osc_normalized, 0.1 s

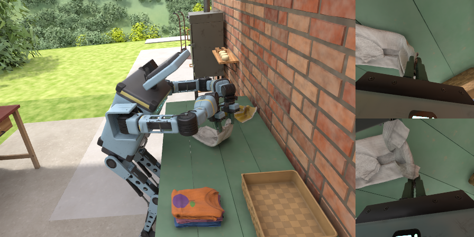R 516 30 925, 20 -2 -98, 79 -58 17, 7. L 578 133 928, 11 -13 -98, 81 -56 17, 7. Base. Camera 707 -1350 1717, -28 85 -45, 96 26 -9

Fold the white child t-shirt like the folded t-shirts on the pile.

[0.000, 0.000, 0.000, 0.000, 0.000, 0.000, 0.89, 0.000, 0.000, 0.000, 0.000, 0.000, 0.000, 0.90, 0.000, 0.000, 0.000]
